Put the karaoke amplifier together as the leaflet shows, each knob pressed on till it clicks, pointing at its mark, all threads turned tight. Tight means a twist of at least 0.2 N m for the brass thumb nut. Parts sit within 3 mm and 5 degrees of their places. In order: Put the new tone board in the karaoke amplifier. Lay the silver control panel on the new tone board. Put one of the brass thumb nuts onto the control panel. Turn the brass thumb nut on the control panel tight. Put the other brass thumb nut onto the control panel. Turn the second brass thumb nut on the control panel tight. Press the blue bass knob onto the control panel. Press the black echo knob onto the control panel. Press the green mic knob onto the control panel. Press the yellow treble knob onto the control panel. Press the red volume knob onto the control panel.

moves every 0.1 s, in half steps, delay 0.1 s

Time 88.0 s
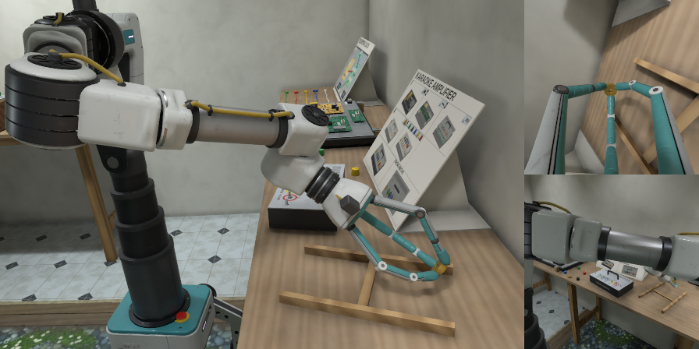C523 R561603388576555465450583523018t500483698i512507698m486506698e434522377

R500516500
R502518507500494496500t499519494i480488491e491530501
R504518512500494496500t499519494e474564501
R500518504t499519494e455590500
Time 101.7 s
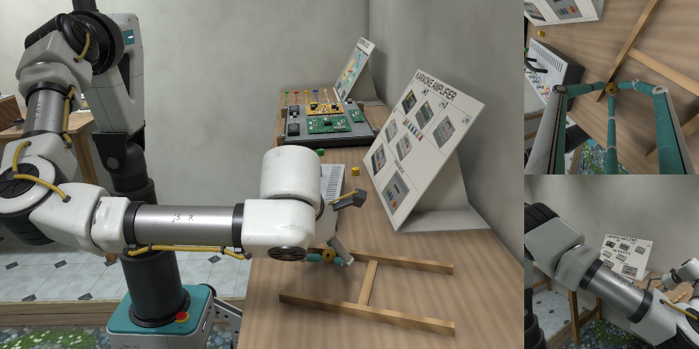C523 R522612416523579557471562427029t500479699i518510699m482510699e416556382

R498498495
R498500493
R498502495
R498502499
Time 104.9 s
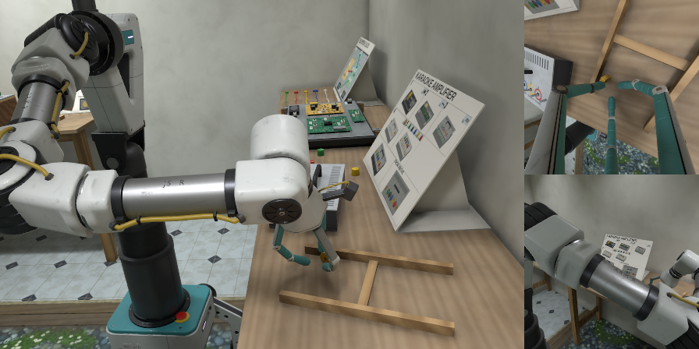C523 R517610411518591538453542422029t500479699i518511699m482511699e415548378

R521484536449540532500
R517492528458532527500
R511500521469522520500
R506508513481512512500
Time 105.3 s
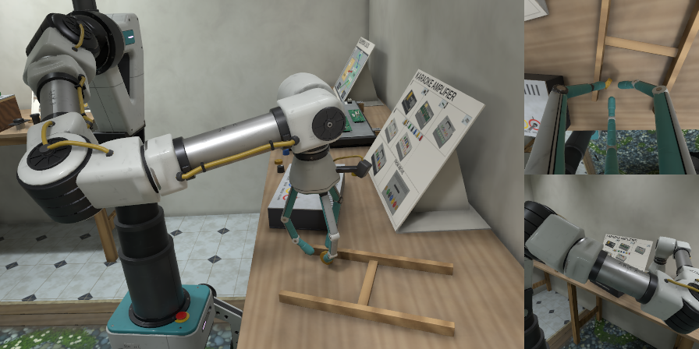C523 R519609415505600508431509428029t500479699i518511699m482511699e431549383

R500514506492506505500
R496510500
R493506497
R489498494
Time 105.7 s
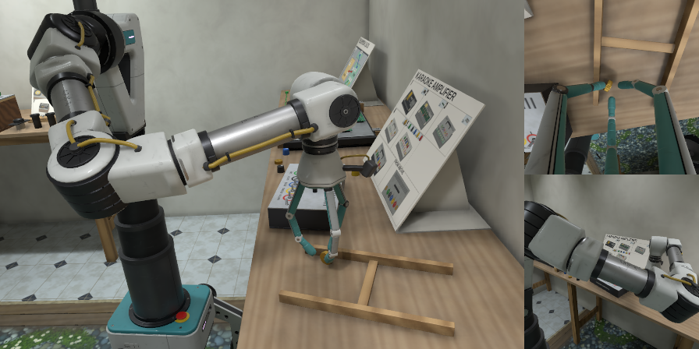C523 R520611416500600500427500431029t500479699i518511699m482511699e437550386

R488494491
R486494491
R486494491
R486494491
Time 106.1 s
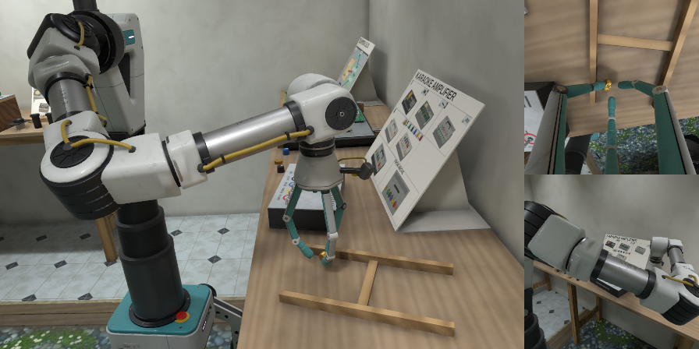C523 R518611414500600500427500431029t500479699i518511699m482511699e435549384

R488494493
R491492495
R496490500
R503490508
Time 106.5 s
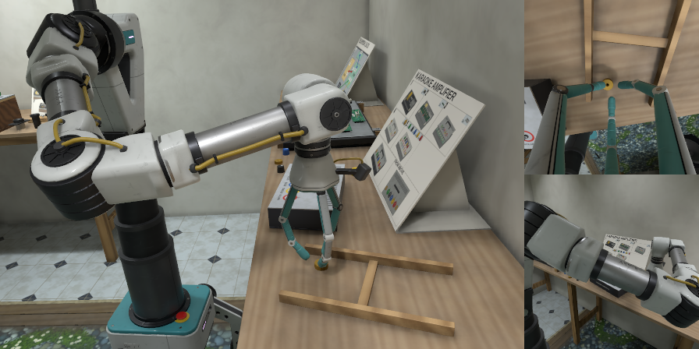C523 R516610413500600500427500431029t500479699i518511699m482511699e433548383

R510490514
R510492514
hold
hold
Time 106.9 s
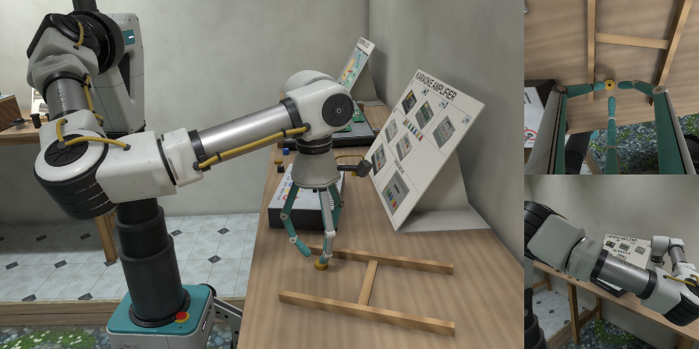C523 R518609414500600500427500431029t500479699i518511699m482511699e434549384

hold
hold
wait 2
R499504504500538500500t500498500i502501500m498501500e500514506
R500512504500574500500
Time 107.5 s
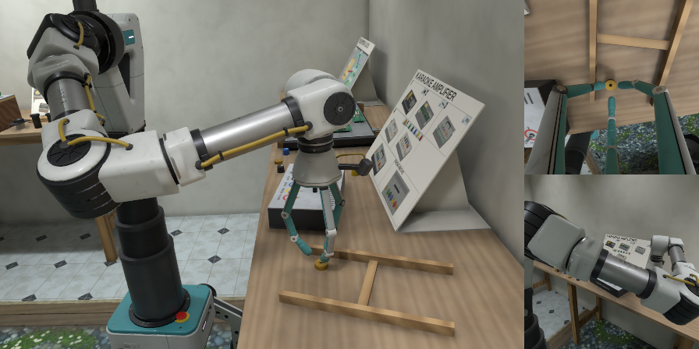C523 R518609414500600500427500432029t500479699i518511699m482511699e435549384

R500522504500598500500
R500526504498594499500
R499528502498566499500
R499528504
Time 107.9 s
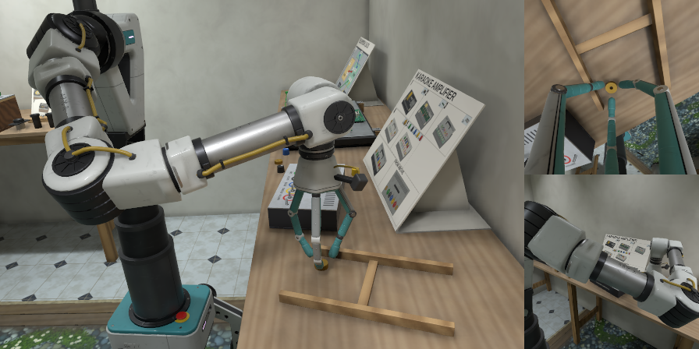C523 R518612415500600500403500475033t500477699i520512699m480512699e435552386

R499518502500512500500
hold
R497500501
hold
hold
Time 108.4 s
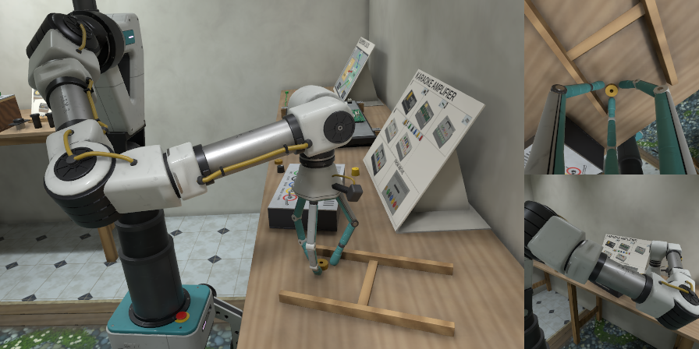C523 R518615415500600500401500485033t500477699i520511699m480512699e434554387

Rt500505500i496498500m504498500
hold
Rt500505500i496498500
Rt500501500i501500500m499500500
Rt500513495i484491494m516491494
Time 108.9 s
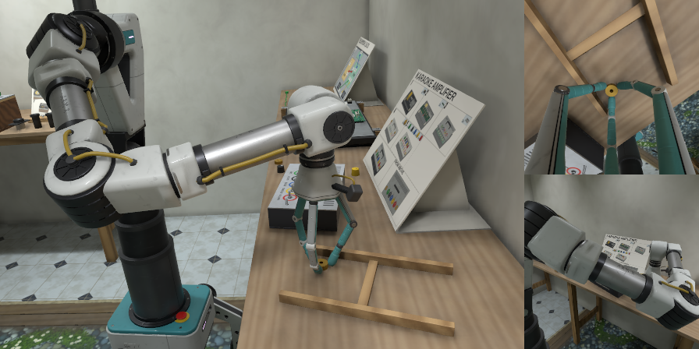C523 R518615415500600500401500485024t500482699i516510699m483510699e434554387

Rt500522492i474484489m527484489
R497488503500494500500t500522491i472484487m528484487
R499466504500484500500t500520493
R496444509500458500500t500519493i473485488m526485488
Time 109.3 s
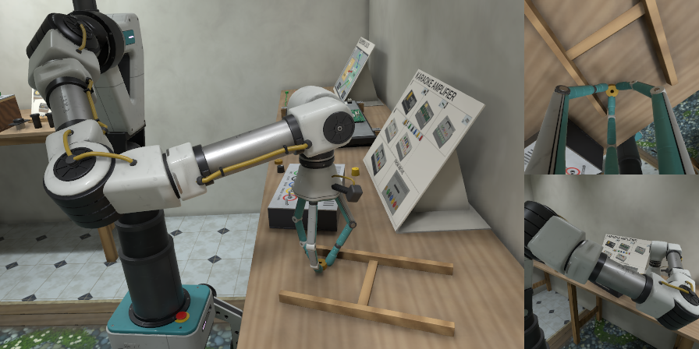C523 R518615415500600500401500483018t500486697i514508698m486508698e434554386

R493426519500422500500
R489426530500392500500t500518494m526485489e512470492
R485434539500376500500e512466490
R484448547500370500500i474486489e511460487
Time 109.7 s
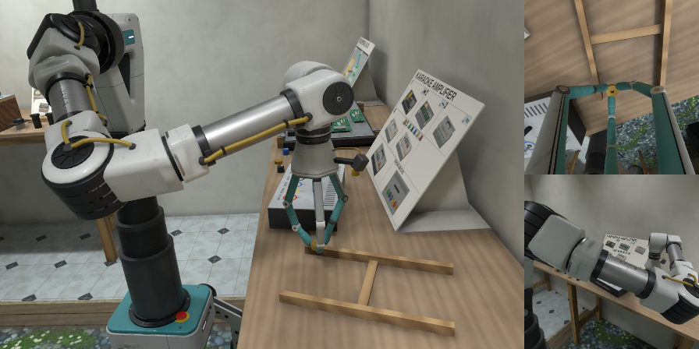C523 R517604418500600500418500443018t500486697i514508698m486508698e436549385

R482462553500368500500
R481472555500368500500t500517494i475487489m525486489
R479480556500368500500
R479482556499368502500
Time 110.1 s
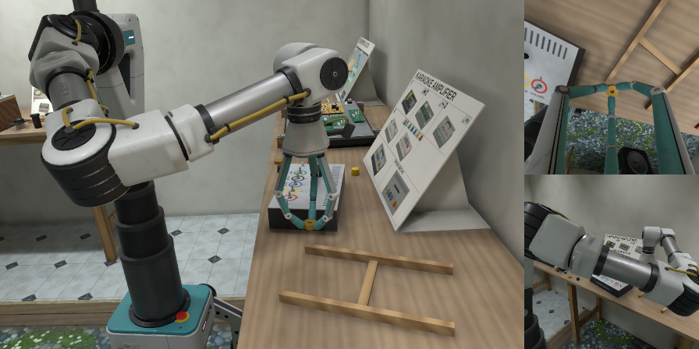C523 R515599426500600500479500402018t500486698i514508698m486508698e438544384

R479484554499368502500
R481484555499368502500
R481486557502368501500
R480484559502368501500
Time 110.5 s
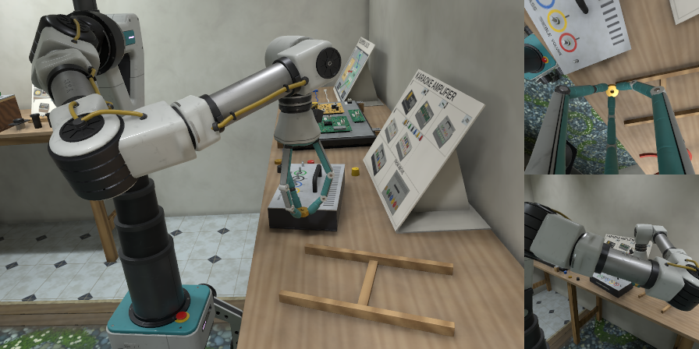C523 R512596434500600499552499414018t500486698i514508698m486508698e440542384

R480484559502368501500
R479484562500366500500m526487489
R477484566499368502500e524476505
R477488566499376502500
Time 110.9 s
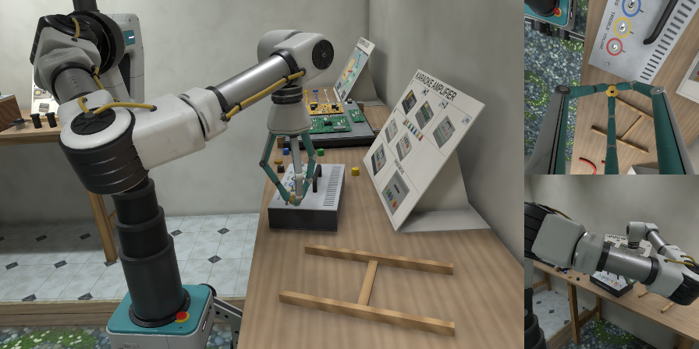C523 R508594444500600500597500474018t500486697i514508698m486508698e444541385

R479498562499392502500e524472505
R481510551502418501500e513478501
R489516530502450501500
R492514514502476501500
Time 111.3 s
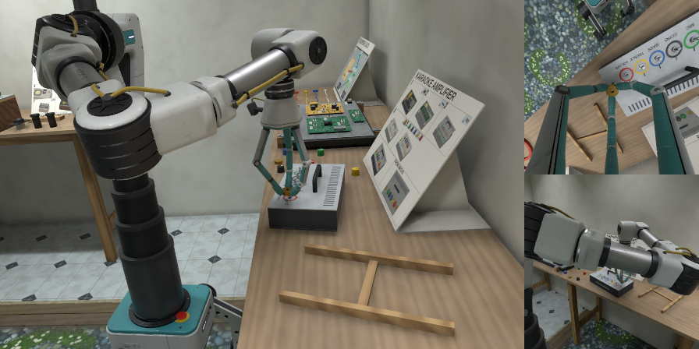C523 R505594454500600500595500532018t500486697i514508698m486509698e449537387

R496508505500490500500
Rt500516495i474487489
hold
hold
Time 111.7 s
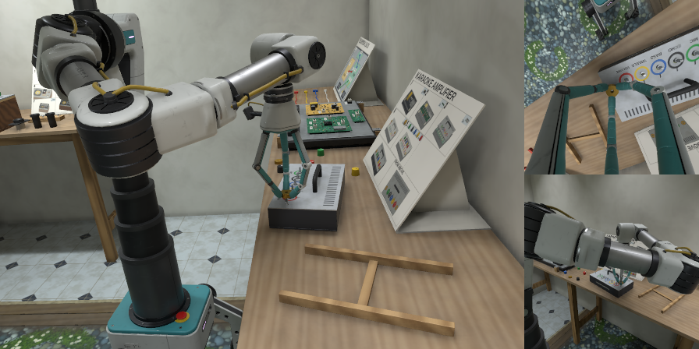C523 R505596454500600500592500539018t500486698i514508698m486509698e449536387

hold
Rt500515495i475488490m525487490
Ri476489490m524488490
hold
hold
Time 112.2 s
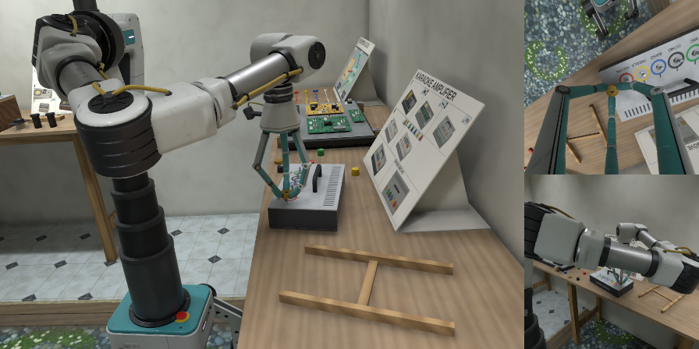C523 R505596454500600500592500539018t500486698i514508698m486509698e449536387

R497508503
R495518502
R495524502
R497522503500508500500
R497514503498548499500
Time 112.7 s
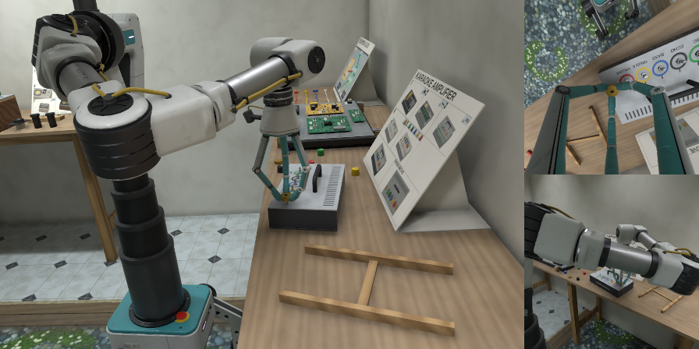C523 R504599454500600500592500539018t500486698i514508698m486509698e448537387

R499506504498596499500
R499500504500632500500
R499500504501648498500t500514496
R500500504501652498500
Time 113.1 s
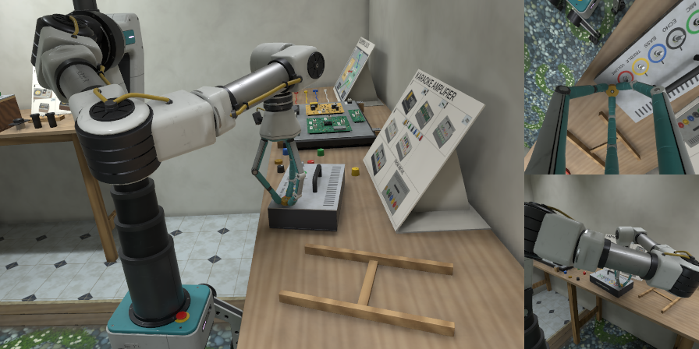C523 R504600455500600500600500498018t500486698i514508698m486509698e448539387

R500500504500652500500
R501500503500652500500t500513496i476491491m522488491
R501500503500652500500t500512496i477491491m521489491
R501500503500654500500i478492492m521489492
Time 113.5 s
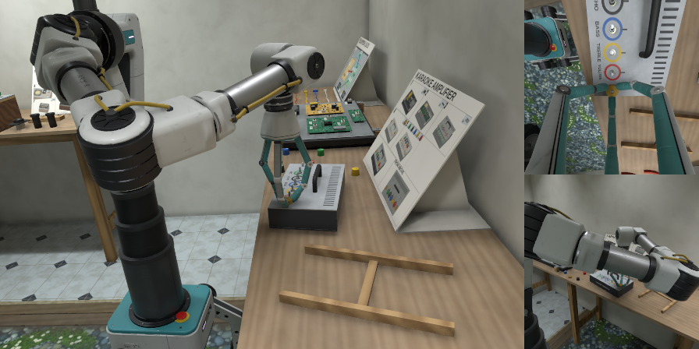C523 R505601455500600500564500423018t500486698i514508698m486509698e448542388

R502500501500654500500t500511496i479492492m520490492
R500500500500654500500
R500500500498652499500e494502498
R500500500498652499500t500512496i478491491m521489491
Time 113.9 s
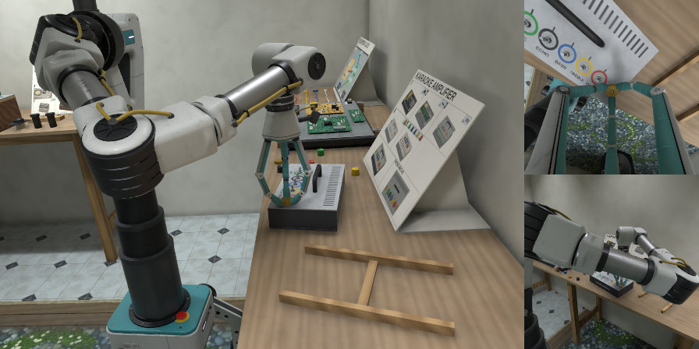C523 R505601455500600500482500402019t500486698i514508698m486509698e448545389

R500500500498652499500t500513496i477491491m522488491
R498500499501654498500t500514496i476490491m523488491e493504497
R498500499501654498500e494494493
R498500499501654498500
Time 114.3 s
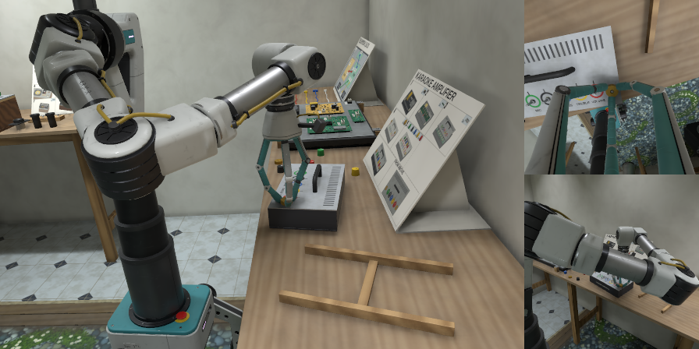C523 R505601455500600500413500450018t500486698i513508698m486508698e447546390

R498500499500652500500t500513496i478491491m522489491
R496500499500652500500e494504498
R496500499500652500500t500511496i479492492m521490492e495496496
R496500500500654500500i480492492m520491492
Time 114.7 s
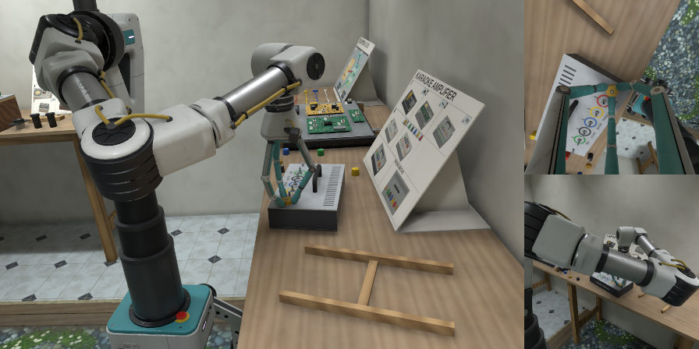C523 R505601454500600500406500535018t500486698i513508698m486508698e447546389

R496500500500654500500t500511497
R496500500500654500500i479491492m521490492e496494494
R495500502500652500500t500512497i478491492m523489491
R495500502500652500500i479491492m522489491
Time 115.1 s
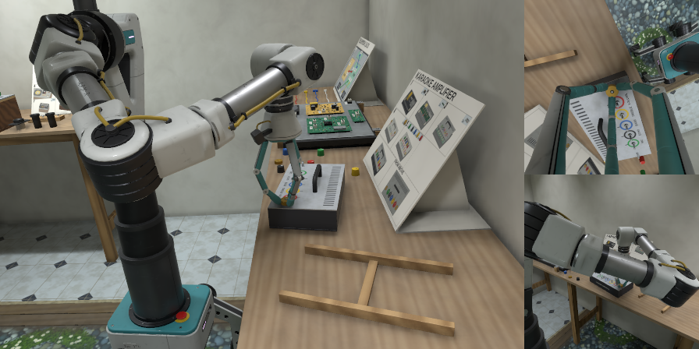C523 R505601454500600500466500594019t500486698i513509698m485509698e447546389

R497500503500646500500t500510496i480492492m520490492
R497500503500606500500t500509497i481492493m519491493
Rt500508498i482493494m518491494
R497500501500520500500t500509497i481493493m519491493
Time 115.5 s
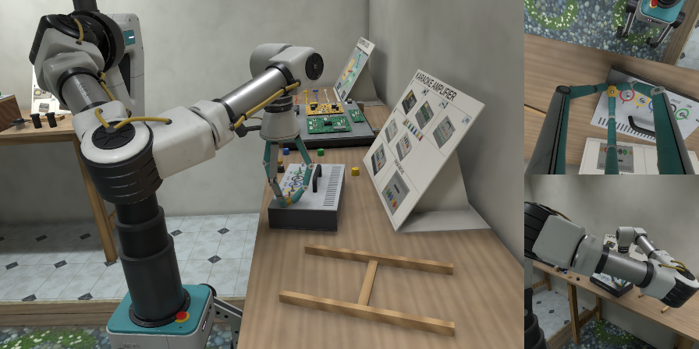C523 R504601454500600500545500589019t500486698i513509698m486509698e447547390

hold
Rt500509497i482493493m518491493
hold
R499498502t500504499i491496497m509495497
R497494501t500499500i499500500m500500501
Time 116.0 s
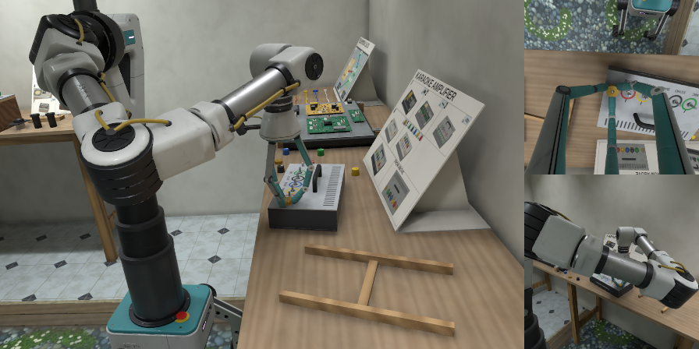C523 R504601454500600500553500585019t500486698i514509698m486509698e446548390

R499490504500472500500i501500500m499500500
R500488504500426500500t500498500i501501500m499501500
R500488504500382500500t500498500i501501500m499501499e504472491
R501490503500356500500t500498500i502501500
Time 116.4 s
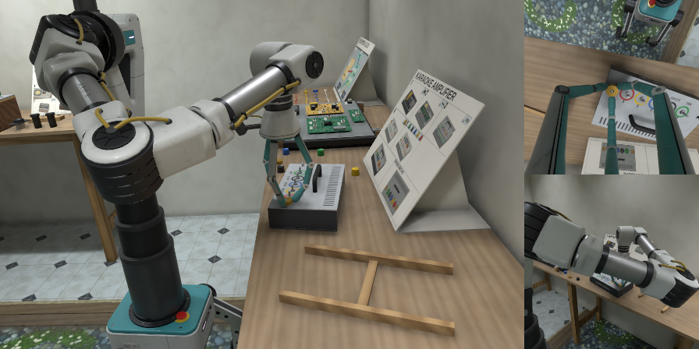C523 R504600454500600500533500594024t500484699i515510699m483511699e447547390

R499494502500348500500i501500500
R499496502498346499500t500498500i501500500
R499498504498346499500t500497500i501500500m499500500
R499496504498346499500t500497501i502500501m499500501
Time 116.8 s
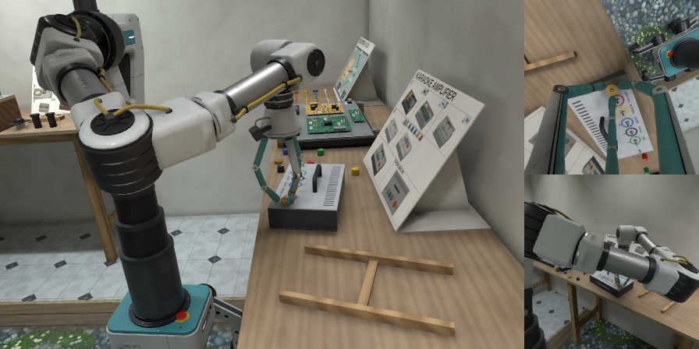C523 R505599454500600500450500587026t500481699i517511699m483511698e448543388

R499498504500346500500t500498501m498500501
R497496501500344500500t500498501
R497498501500344500500
R497498501500344500500
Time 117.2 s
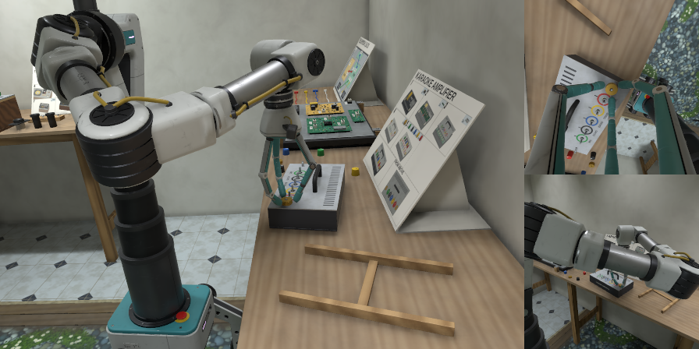C523 R505599454500600500401500517031t500478700i519511700m481511699e448540387

R499498504500346500500
R499498502500346500500
R499498502498346499500
R499496502498346499500
